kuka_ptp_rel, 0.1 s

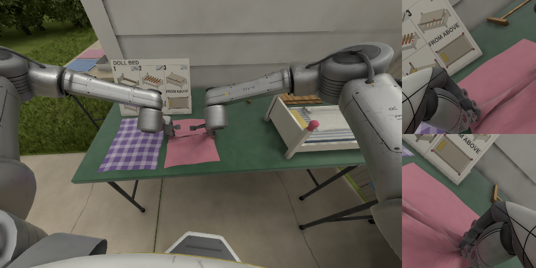R joints 94 31 -98 97 -128 64 -89, 612 15 40, 4 -7 -100, 99 15 3, 0, tips 18 49 132, 25 58 135, 6 55 134, -11 51 131. L joints 85 63 -99 117 -137 61 -79, 582 205 41, 4 -6 -100, -99 -15 -3, 0, tips 19 -50 132, 27 -55 136, 6 -54 133, -11 -52 131. Torso joints 632. Base. Head 6 48. Camera 134 9 568, 66 7 -75, 11 -99 0

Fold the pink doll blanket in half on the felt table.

R: PTP_REL {A1 0.07, A2 0.09, A3 0.03, A4 0.04, A5 0.10, A6 -0.01, A7 -0.08}
L: PTP_REL {A1 0.10, A2 0.02, A3 0.05, A4 0.03, A5 0.15, A6 0.06, A7 -0.07}
L: SET_thumb({thumb_x 0.0, thumb_y 7.0, thumb_z 4.0})
L: SET_index({index_x 2.1, index_y -6.1, index_z 2.9})
L: SET_middle({middle_x -0.1, middle_y -2.2, middle_z 1.3})
L: SET_ring({ring_x 0.0, ring_y -2.0, ring_z 0.0})
